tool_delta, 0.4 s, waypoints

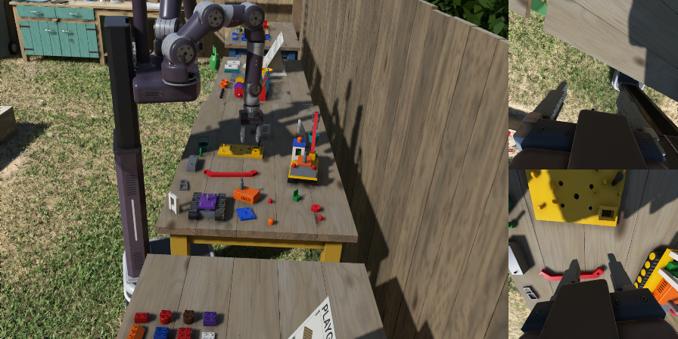R 12 762 1746, -1 100 -1, 98 1 19, 53. L -290 608 2319, 0 100 0, 26 0 -97, 94. Base. Camera 1677, 2 46 89, 100 -4 0

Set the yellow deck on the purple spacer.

R568543521500500526500 L500500500500500500500 B500500500
